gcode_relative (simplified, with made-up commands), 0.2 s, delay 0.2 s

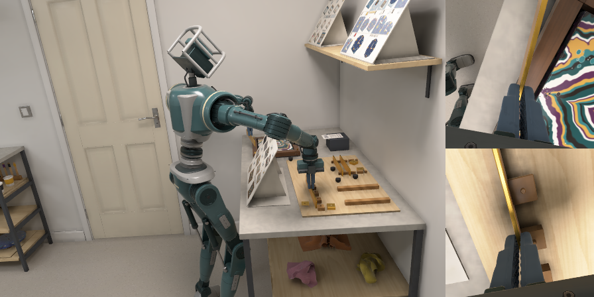R 345 -434 52, 0 -1 -100, 84 -55 0, 5. L 495 272 111, 0 0 -100, 92 -38 0, 4. Base. Camera -645 -1523 770, 44 84 -33, 86 -49 -11

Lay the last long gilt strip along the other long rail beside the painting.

T1 G91 G1 X0.0 Y1.0 Z15.0 A0.5 B0.0 C0.0 S0.2
T2 G91 G1 X9.0 Y-11.0 Z-3.1 A0.0 B0.0 C-3.5 S0.3
